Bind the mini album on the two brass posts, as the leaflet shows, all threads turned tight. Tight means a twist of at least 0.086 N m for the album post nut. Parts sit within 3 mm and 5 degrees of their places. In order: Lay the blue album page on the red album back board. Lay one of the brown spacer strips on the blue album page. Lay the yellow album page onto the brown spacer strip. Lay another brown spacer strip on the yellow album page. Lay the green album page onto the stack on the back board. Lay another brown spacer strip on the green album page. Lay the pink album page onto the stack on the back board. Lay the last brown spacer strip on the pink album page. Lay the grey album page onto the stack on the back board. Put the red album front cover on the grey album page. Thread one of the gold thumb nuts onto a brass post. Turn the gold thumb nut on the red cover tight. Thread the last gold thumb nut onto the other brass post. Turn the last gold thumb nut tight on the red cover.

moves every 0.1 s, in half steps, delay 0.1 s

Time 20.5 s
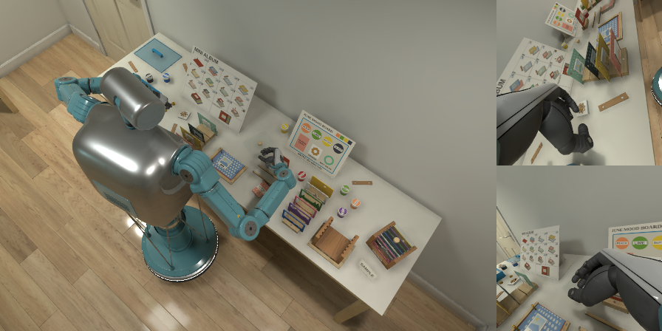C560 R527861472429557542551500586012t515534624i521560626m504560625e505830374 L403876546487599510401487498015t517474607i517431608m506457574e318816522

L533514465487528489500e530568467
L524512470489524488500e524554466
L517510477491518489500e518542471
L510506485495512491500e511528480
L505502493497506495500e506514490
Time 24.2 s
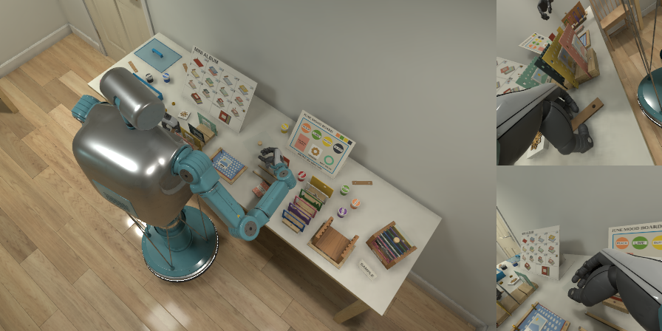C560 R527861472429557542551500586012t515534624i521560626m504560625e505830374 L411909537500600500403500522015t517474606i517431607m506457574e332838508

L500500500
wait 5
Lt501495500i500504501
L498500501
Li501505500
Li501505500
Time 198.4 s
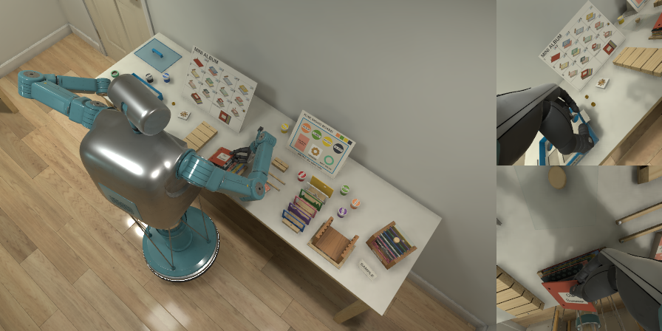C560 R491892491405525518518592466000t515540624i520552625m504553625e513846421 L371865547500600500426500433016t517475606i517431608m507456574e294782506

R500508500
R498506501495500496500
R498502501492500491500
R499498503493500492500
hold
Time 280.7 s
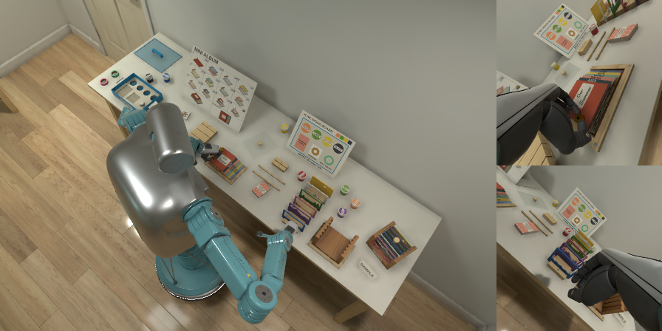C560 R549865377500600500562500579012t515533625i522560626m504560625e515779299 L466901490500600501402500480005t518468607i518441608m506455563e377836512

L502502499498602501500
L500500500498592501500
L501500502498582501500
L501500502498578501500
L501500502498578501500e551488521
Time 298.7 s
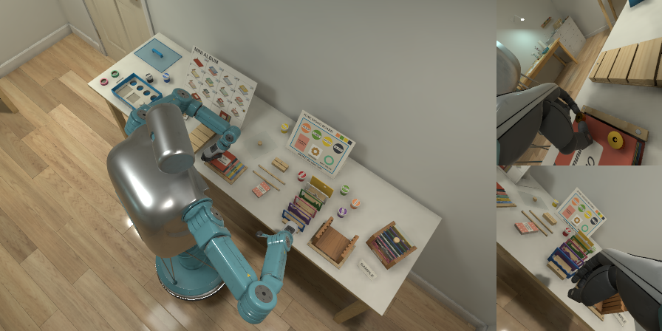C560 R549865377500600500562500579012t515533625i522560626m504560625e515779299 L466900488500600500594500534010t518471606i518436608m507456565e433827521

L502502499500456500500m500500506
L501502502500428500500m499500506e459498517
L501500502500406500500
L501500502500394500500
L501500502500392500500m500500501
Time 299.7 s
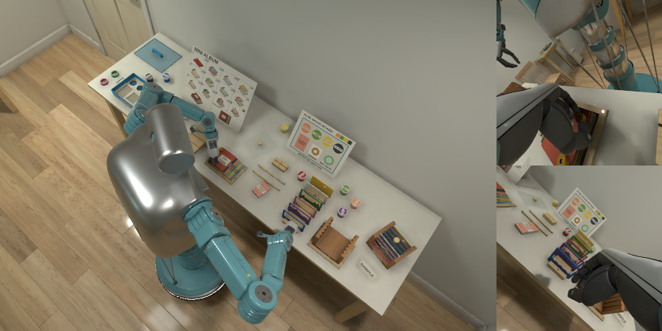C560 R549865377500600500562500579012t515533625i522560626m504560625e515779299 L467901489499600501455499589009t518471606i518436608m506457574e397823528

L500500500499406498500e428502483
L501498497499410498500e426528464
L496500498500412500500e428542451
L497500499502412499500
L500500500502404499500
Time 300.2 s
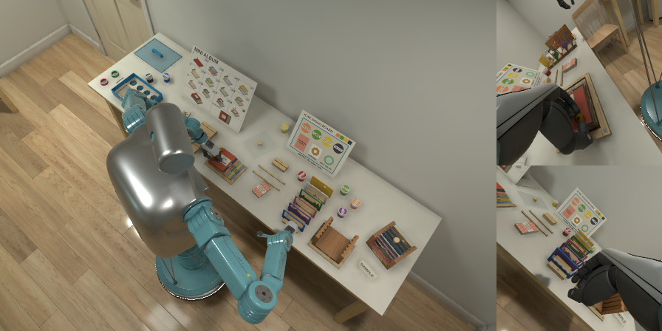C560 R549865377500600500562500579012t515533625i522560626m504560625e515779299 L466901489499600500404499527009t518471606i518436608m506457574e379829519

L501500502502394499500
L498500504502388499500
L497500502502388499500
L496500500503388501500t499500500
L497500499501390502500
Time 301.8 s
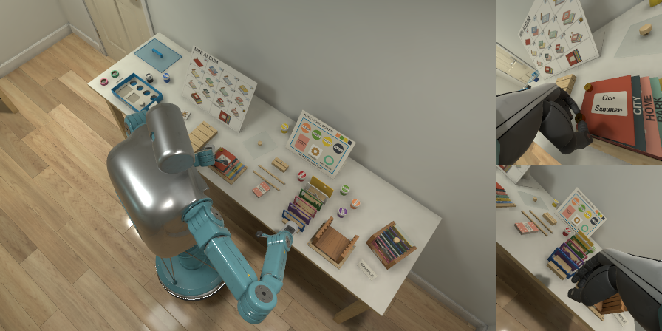C560 R549865377500600500562500579012t515533625i522560626m504560625e515779299 L465901489500600500508500400006t518468607i518438608m506457574e395863460

Lt500501499i500501499
Lt500499498i501502498m500500499
Lt500496497i501505497m500500497
L500500500500504500500t500494497i501506497
L500500500500522500500m500500497
L500500500500546500500t501494498i501506498m500500497
L501500502500574500500m500500497e433478577
L502500503500598500500t500494498m500500497
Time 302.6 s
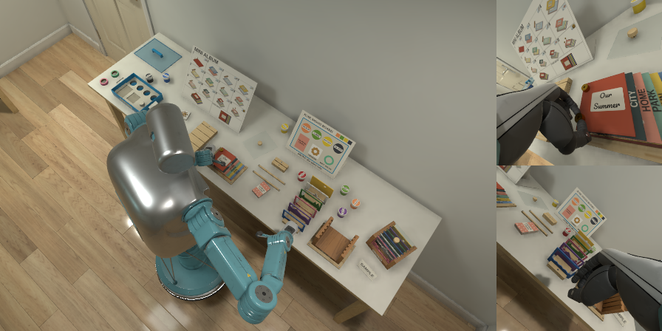C560 R549865377500600500562500579012t515533625i522560626m504560625e515779299 L466901489500600500485500401005t518468606i518439607m506457569e387861468

L502500503499608498500
L503500501499608498500m500500497e441434635
L503500501498608501500
L504500500498610501500m500500497
L503500498498610501500
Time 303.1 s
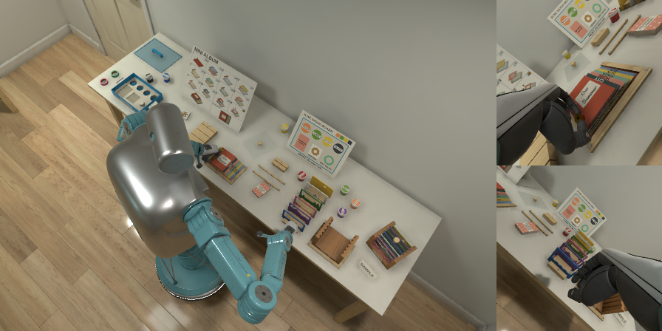C560 R549865377500600500562500579012t515533625i522560626m504560625e515779299 L466901489499600500409500458005t517468606i518439608m506457565e374843503

L503500498497608499500
L503500501497598499500m500499499
L504500502497588499500
L503500501500584500500
L503500501500584500500
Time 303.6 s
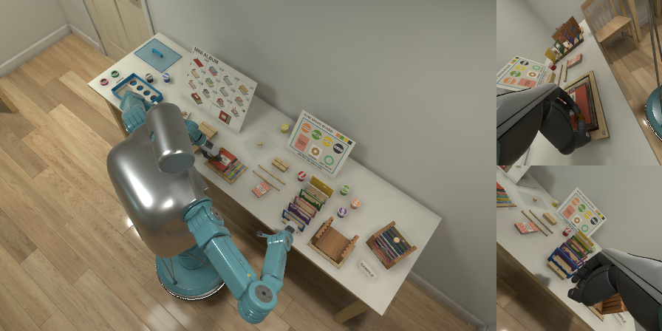C560 R549865377500600500562500579012t515533625i522560626m504560625e515779299 L466901489499600500411500545005t518468606i518439608m506456563e384825524

L504500500500586500500
L504500500500594500500
L503500498498602501500
L502500496498608501500
L502498496500612500500e598516495
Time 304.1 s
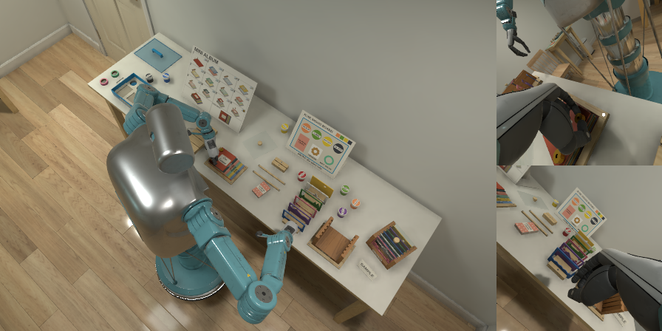C560 R549865377500600500562500579012t515533625i522560626m504560625e515779299 L466901489500600500475500597005t518468606i518439608m506456563e402827527

L502498495500612500500
L502498496501610502500
L502500496501610502500e595502481
L500498496501610502500e590492481
L501498497503598501500
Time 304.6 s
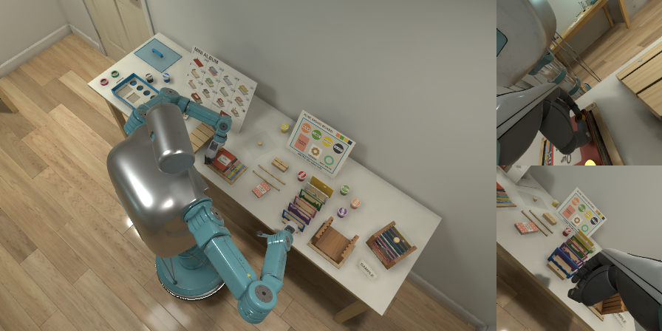C560 R549865377500600500562500579012t515533625i522560626m504560625e515779299 L466901488500600499568500573005t518468606i518440608m506456563e426828523

L499498498503578501500
L499498498500548500500
L502498499500520500500
hold
Lt500495498i501505497m500499500
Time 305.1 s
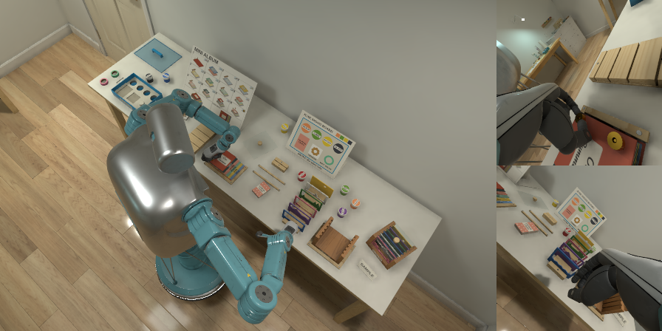C560 R549865377500600500562500579012t515533625i522560626m504560625e515779299 L466901488500600500594500533005t518468606i518439608m506456563e432827521

Lt500497499i501504498
Lt500499499i500502499m501500500
Lt499500500i500499500m500501500
Lt500501500
Lt500502500i500498500
Lt500503500i500498500
hold
Lt500501500i500498500m500500502
Lt499500500m500500506
L500502500500482500500
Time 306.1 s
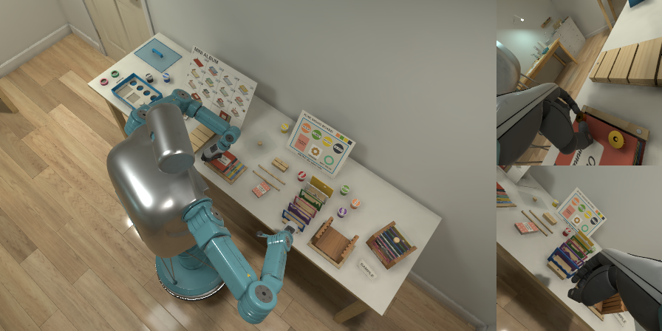C560 R549865377500600500562500579012t515533625i522560626m504560625e515779299 L466900488500600500594500533010t519471607i518436608m506456564e433827521

L500502500500458500500m500500506
L500500500500428500500m500500506
L501500502500404500500e439498523
L501500502500392500500m500500503
L502500503500390500500
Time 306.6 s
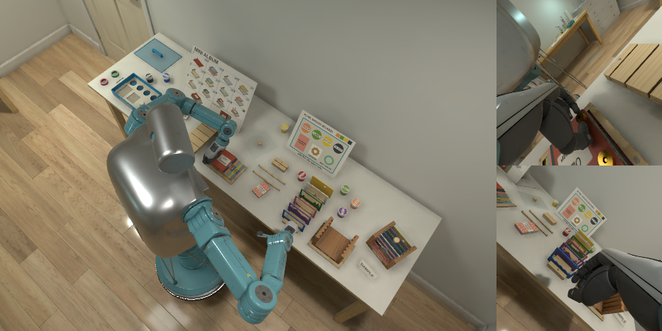C560 R549865377500600500562500579012t515533625i522560626m504560625e515779299 L467901488500600501560500580010t518471607i518435608m506456573e420827525

L501500502499388498500
L502500503499388498500
L500500504499388498500e409476510
L499500503500390500500
L498500501499396498500e421486494
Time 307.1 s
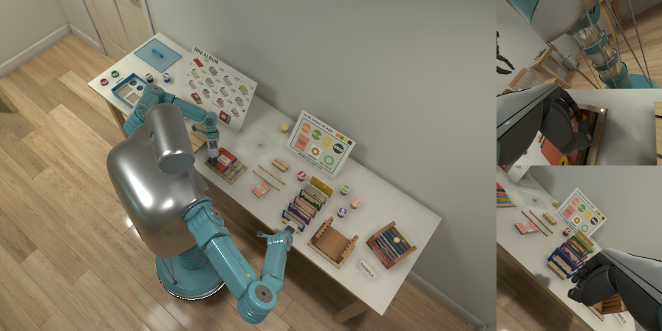C560 R549865377500600500562500579012t515533625i522560626m504560625e515779299 L467901489499600501462499593010t518471607i518435608m506456574e396823528

L499500498499402498500e423510477
L499500498499408498500e423532458
L499500498499410498500
L498500501502408499500
L500500500502402499500e450570416
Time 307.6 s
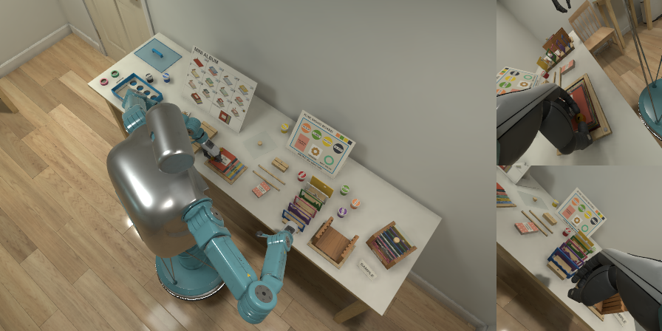C560 R549865377500600500562500579012t515533625i522560626m504560625e515779299 L466901489499600499405499531010t518471607i518435608m506456574e378831518

L501500502502394499500
L498500504502386499500
L497498502503384501500
L496500500503386501500t500499499i499501499
L496500498501388502500e555568354
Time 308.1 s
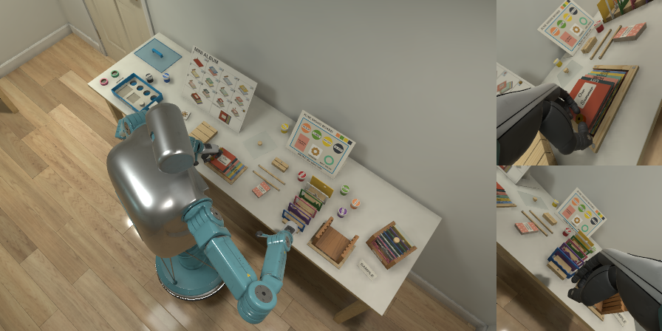C560 R549865377500600500562500579012t515533625i522560626m504560625e515779299 L466900489500600499422500437011t517471607i518435608m506456574e375854483

L498500497501404502500
L500500496501424502500
L500502496501454502500
L501500497
hold
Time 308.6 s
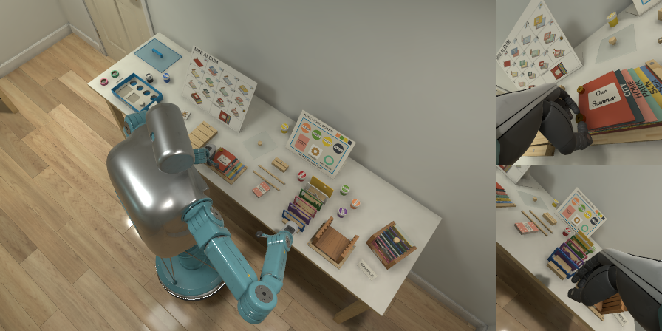C560 R550865377500600500562500579012t515533625i522560626m504560625e515779299 L466901489501600500478500402010t517471606i518436608m506456574e387861463

hold
Lt500498500i500502500
Lt500495500i500505500
hold
Lt500501500i500505500
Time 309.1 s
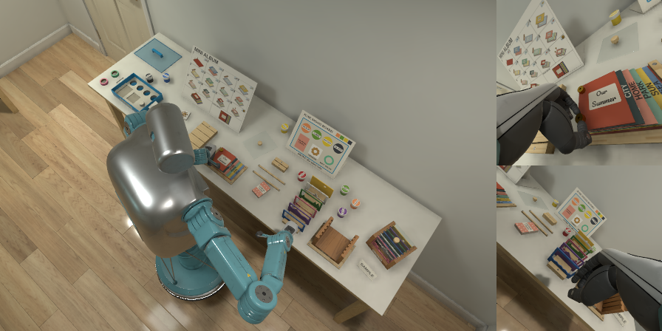C560 R549865377500600500562500579012t515533625i522560626m504560625e515779299 L466900489500600500478500403007t517469606i518439608m506456574e387861463

Lt501497498i501504498m500500499
Lt501490495i502510494m500500497
L500500500500502500500t502483492i503514491
L500500500500520500500m500500497
L501500502500544500500t502483492i503516491m500500497
L501500502500568500500t502484492i503515491m500500497e449474584
L503502501500584500500m500500497
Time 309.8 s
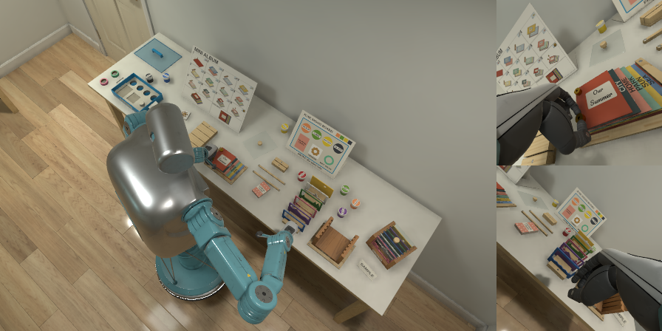C560 R549865377500600500562500579012t515533625i522560626m504560625e515779299 L466900489500600500450500413005t517467606i520440608m506456569e380858473

L504502502500592500500t503483491i502516490m500500497
L503500501500594500500i501516490m500500497
L503502501500594500500m500500497
L504502500498594501500
L504502500498594501500m500499498
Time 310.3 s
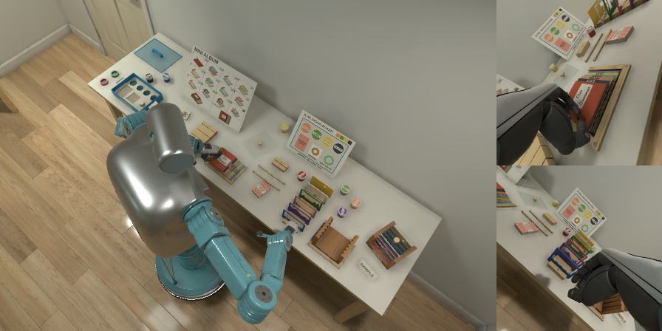C560 R549865377500600500562500579012t515533625i522560626m504560625e515779299 L466900489500600501402500481005t516468606i518440608m506456564e373841504

L504502500498594501500
L504502500498592501500
L503502501500590500500
L503502501500590500500
L504502500500590500500
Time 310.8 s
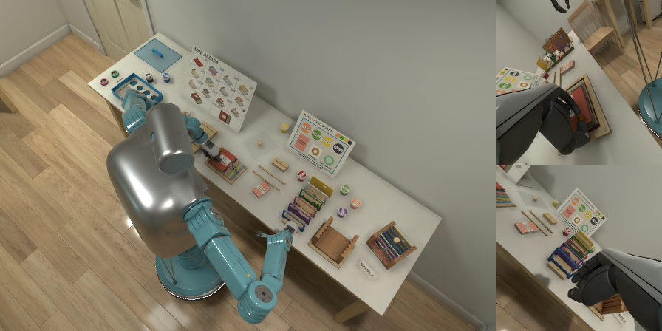C560 R549865377500600500562500579012t515533625i522560626m504560625e515779299 L466900489499600501420499560005t517468606i519440608m506455563e385826524

L503502498497592499500
L503502498497594499500
L502502496500594500500
L502502496500596500500
L502500496500596500500
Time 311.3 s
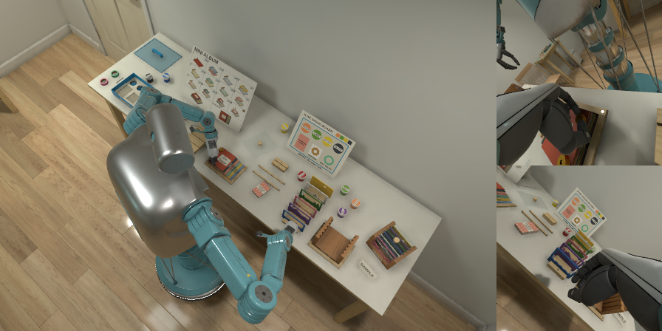C560 R549865377500600500562500579012t515533625i522560626m504560625e515779299 L467900489500600500492500600005t518468606i519440608m506455563e403829526

L502500496501596502500
L501502497501590502500
L501500497500582500500
L501500497500572500500
L501500497501564502500
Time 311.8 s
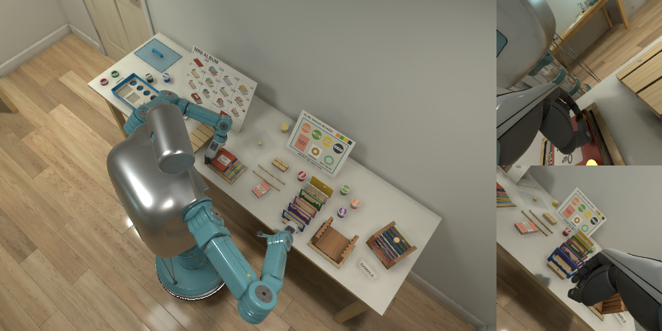C560 R549865377500600500562500579012t515533625i522560626m504560625e515779299 L466900488501600499563500577005t519468606i518440608m506455563e421831522

L499500498503554501500
L500500500502544499500e533494493
L500500500500528500500
L500500500500512500500
hold
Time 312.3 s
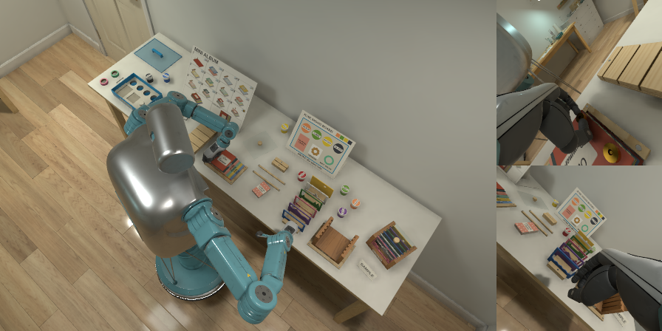C560 R549865377500600500562500579012t515533625i522560626m504560625e515779299 L466900488500600500585500553005t521467606i518440608m506455563e427830521

hold
Lt499489495i502511494
Lt500497499i501503499
Lt500501500i500499500
Lt500502500i500498500
Lt500502501i499498500
Lt500503501i500498500
Lt500502500i500498500
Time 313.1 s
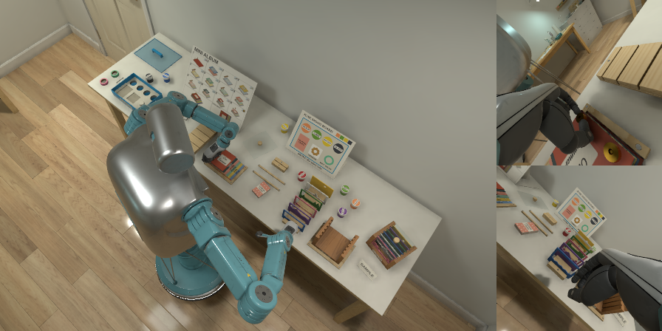C560 R549865377500600500562500579012t515533625i522560626m504560625e515779299 L466900488500600500585500553010t521471607i518437609m506455563e427830521

Li500498500m500500501
Lt498499499m500501505
Li500500499m500502507
Lt498499499m500501507
Lm500500506
Lt499500500
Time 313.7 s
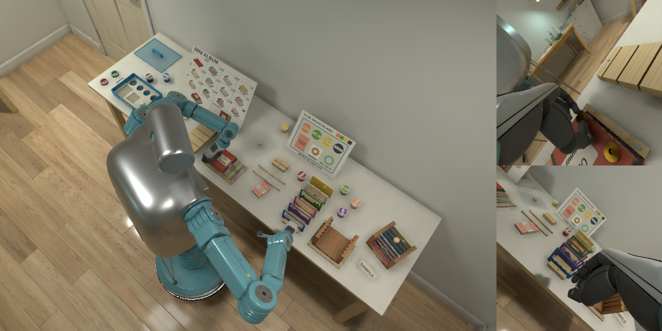C560 R549865377500600500562500579012t515533625i522560626m504560625e515779299 L466900488500600500585500553009t519470606i518436608m506457571e427830521

L500500500500494500500
L500502500500476500500m500500501
L501502502500454500500
L501502502500428500500
L501500502500410500500
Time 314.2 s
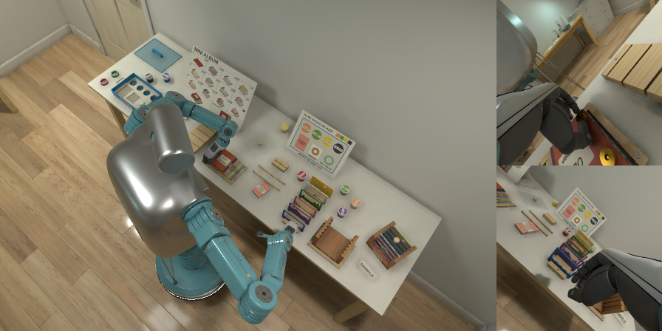C560 R549865377500600500562500579012t515533625i522560626m504560625e515779299 L467901488500600500570499571009t518470606i518436608m506457574e421831522

L501500502500402500500
L501500502500402500500e419490516
L502500503499402498500
L502500503499406498500
L499500503499420498500
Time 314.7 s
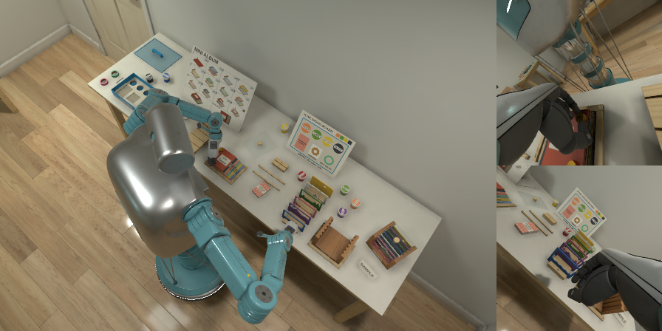C560 R549865377500600500562500579012t515533625i522560626m504560625e515779299 L467901489500600501488499599009t518470606i518436608m506457574e401829525

L498500501499442498500
L500500500499470498500
hold
hold
Lt500499500i500501500
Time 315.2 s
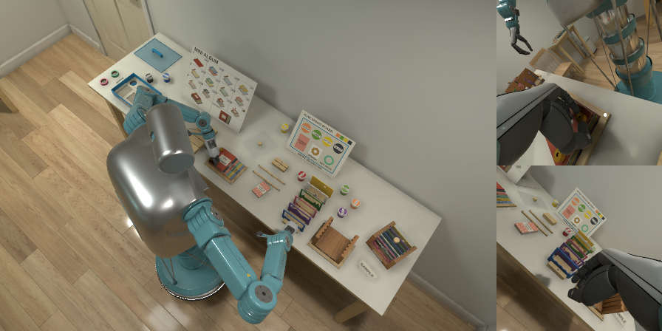C560 R549865377500600500562500579012t515533625i522560626m504560625e515779299 L467901489501600500454500589009t518470606i518436608m506457574e394827525

Lt500495500i500505500
hold
Lt500499500i500505500
Lt500498498i500503498
Lt501491495i502509495m500500497
Lt502485492i503514492
L500500500500516500500t502484492i503514491m500500497
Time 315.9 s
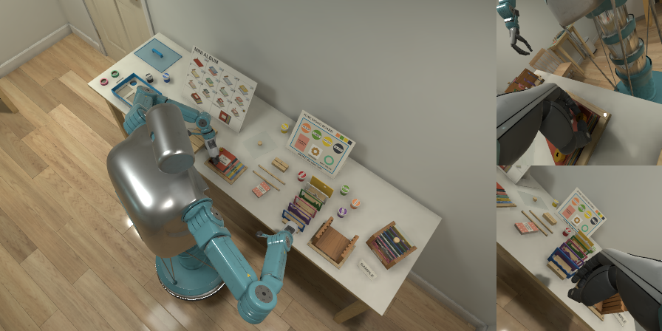C560 R549865377500600500562500579012t515533625i522560626m504560625e515779299 L467901489501600500455500589004t518467606i518440607m506457572e394827525

L499500498501538502500t501483492i502516491m500500497
L498502497501562502500m500500497
L495502496501580502500t500484491m500500497
L495502496500590500500i501516490m500500497
L496502498500594500500e581506493
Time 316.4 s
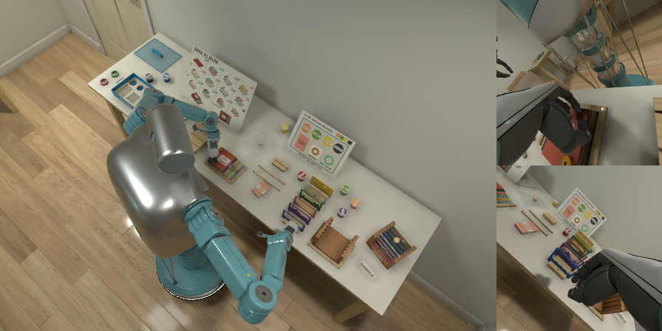C560 R550865377500600500562500579012t515533625i522560626m504560625e515779299 L467901489501600500502500600003t519467606i521440608m506456568e408830525

L496502498501588502500m500500497
L497502499501580502500
L497502499501560502500
L498502501500538500500m500499498
L498502501500524500500
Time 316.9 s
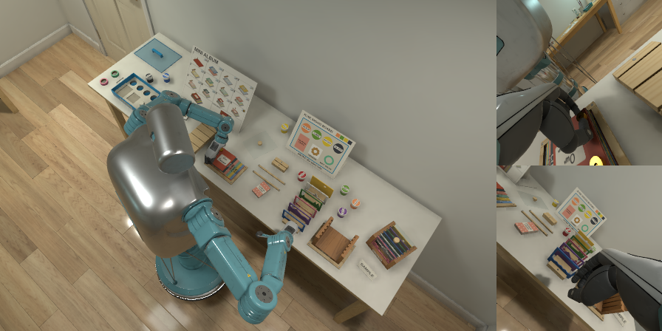C560 R550865377500600500562500579012t515533625i522560626m504560625e515779299 L467901488500600500565500576004t522467606i518440608m506456564e422831522

L500500500500498500500
hold
hold
hold
hold
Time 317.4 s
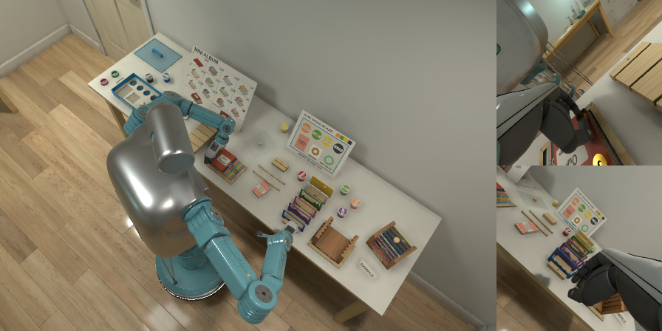C560 R549865377500600500562500579012t515533625i522560626m504560625e515779299 L467901488500600499565501576004t521467606i518440608m506455563e422831522

Lt498486492i503515491
Lt498494497i501507497
Lt500501500i499500500
Li499499500
Lt500502500i500498500
Lt500503501i500497500
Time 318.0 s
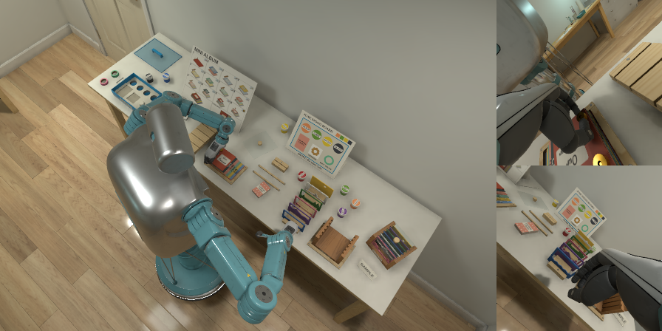C560 R549865377500600500562500579012t515533625i522560626m504560625e515779299 L467901488500600499565500576007t522468607i518438609m506455563e422831522

Lt500503501
Lt499502500i499498500m500500501
Lt498500499i500499499m500501505
Lt497499499m500500506
Lt497499500m500500506
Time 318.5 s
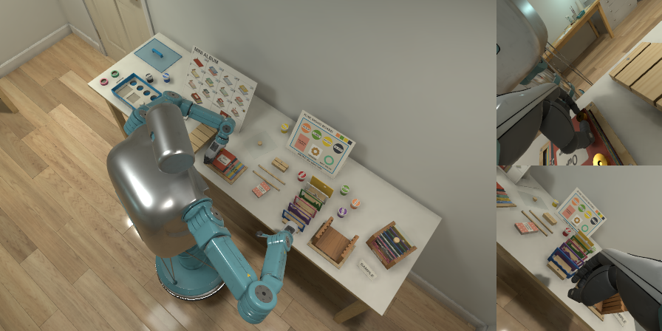C560 R549865377500600500562500579012t515533625i522560626m504560625e515779299 L467901488500600500566500575010t520471607i518436608m506456567e422831522

Lm500500506
Lm500501505
Lt499502500i499498500
L500484500t499504500i499496500m500500502
L500462500
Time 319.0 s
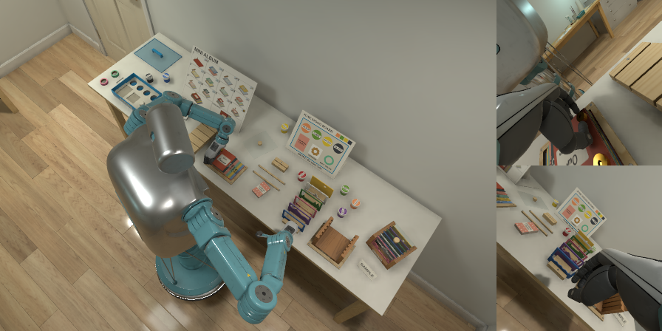C560 R549865377500600500562500579012t515533625i522560626m504560625e515779299 L467899488500600500566500575012t518472607i517434608m506457574e422831522

L500440500
L498424501
L500412500
L500406500
L500420500
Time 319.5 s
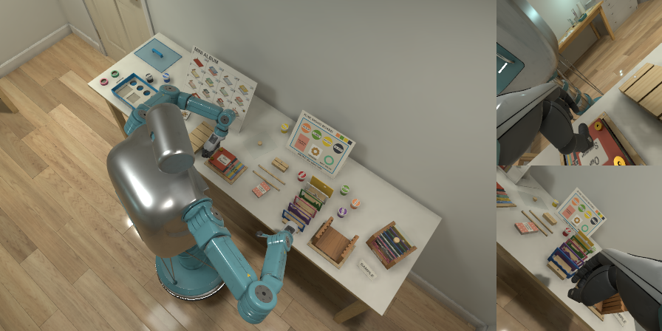C560 R549865377500600500562500579012t515533625i522560626m504560625e515779299 L467879488500600500566500575015t517474607i517432608m506456574e420823527

L500442500
L500468500
L500488500
hold
hold
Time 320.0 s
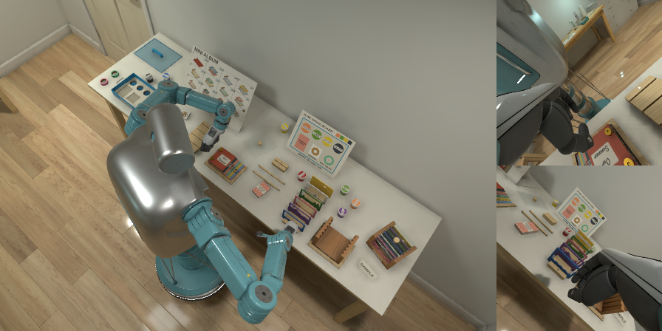C560 R549865377500600500562500579012t515533625i522560626m504560625e515779299 L467871488500600500566500576015t517474607i517432608m506456574e421821529

hold
hold
hold
hold
hold
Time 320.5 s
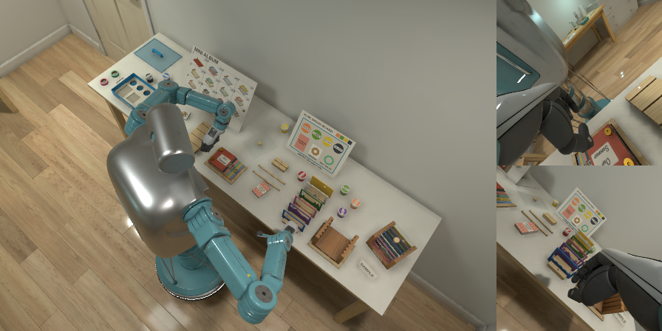C560 R549865377500600500562500579012t515533625i522560626m504560625e515779299 L467871488500600500566500576015t517474607i517432608m506456574e421821529

hold
hold
hold
hold
hold
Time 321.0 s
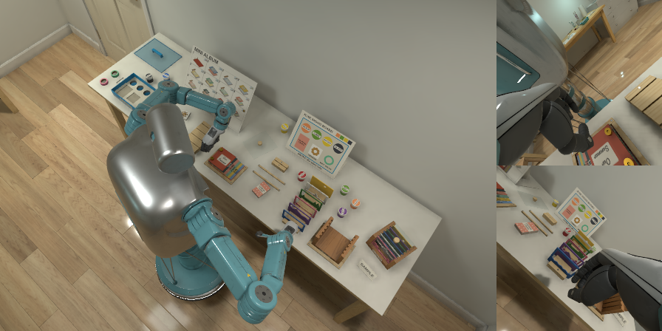C560 R549865377500600500562500579012t515533625i522560626m504560625e515779299 L467871488500600500566500576015t517474607i517432608m506456574e421821529

done
